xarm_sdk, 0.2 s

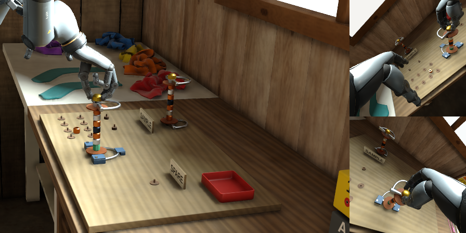R 516 52 193, -1 -1 -100, 99 -16 -1, 18, tips 18 31 123, 25 66 124, 6 65 124, -13 40 61. L 442 300 240, -1 0 -100, -99 16 1, 96, tips 17 13 122, 29 -106 123, 6 -107 125, -18 -107 121. Base. Camera 116 -1359 630, 39 87 -32, 92 -39 7
right.set_servo_cartesian([516.2, 51.9, 193.0, -179.4, 0.5, 80.6])
right.set_gripper_position(158)
right.move_thumb(17.5, 30.7, 123.1)
right.move_index(25.2, 65.6, 124.2)
right.move_middle(5.6, 64.5, 124.2)
right.move_ring(-13.2, 40.1, 61.2)
left.set_servo_cartesian([441.6, 300.5, 240.3, 179.5, -0.1, -99.3])
left.set_gripper_position(850)
left.move_thumb(16.9, 12.7, 121.9)
left.move_index(29.1, -106.0, 123.5)
left.move_middle(5.6, -106.9, 124.6)
left.move_ring(-18.0, -107.0, 121.0)
base.move(0.0, 0.0, 0.0)

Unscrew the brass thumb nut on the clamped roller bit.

right.set_servo_cartesian([515.7, 51.3, 192.7, -179.1, 0.1, 106.6])
right.set_gripper_position(30)
right.move_thumb(17.7, 40.5, 120.3)
right.move_index(25.2, 59.5, 123.0)
right.move_middle(5.6, 60.0, 122.7)
right.move_ring(-13.2, 40.6, 58.5)
left.set_servo_cartesian([441.3, 300.8, 240.2, 179.5, 0.0, -99.3])
base.move(-0.1, 0.0, 0.0)
